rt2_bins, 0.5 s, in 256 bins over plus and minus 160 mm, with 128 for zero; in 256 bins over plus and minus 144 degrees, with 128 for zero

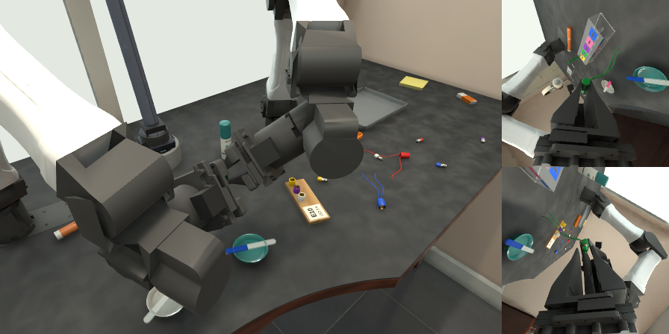R 287 -4 131, -45 86 -23, -61 -11 78, 23. L 275 29 128, -38 -72 -58, 70 19 -69, 13. Camera 623 -146 447, -66 43 -61, 54 84 0

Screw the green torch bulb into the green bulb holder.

0 129 128 127 152 83 129 178 128 128 128 128 128 128 245
